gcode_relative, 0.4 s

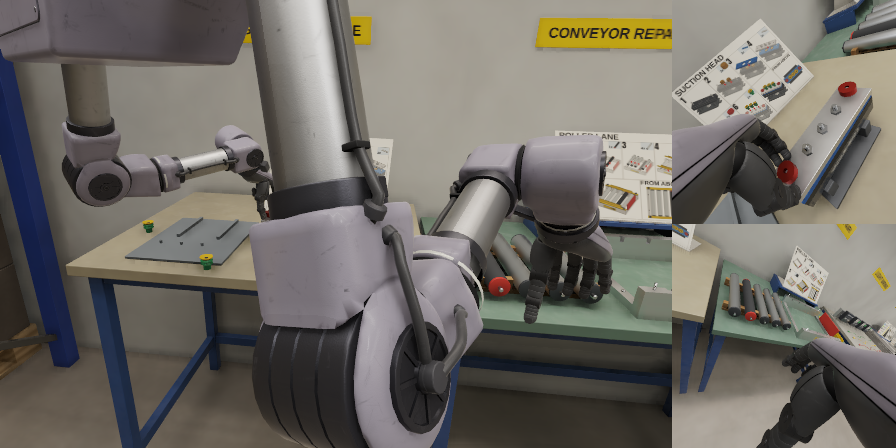R 400 -340 167, 0 0 -100, 100 0 0, 96, tips 15 -12 123, 26 105 124, 5 106 125, -16 106 122, -40 102 103. L 455 391 104, -1 -1 -100, -96 -28 1, 34, tips 15 -22 124, 23 -72 125, 5 -71 125, -11 -40 66, -27 -37 60. Base. Camera -161 -480 444, 67 66 -33, 71 -70 2

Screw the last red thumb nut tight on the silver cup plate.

T2 G91 G1 X0.0 Y1.4 Z0.3 A0.1 B-0.1 C48.4 S34.0
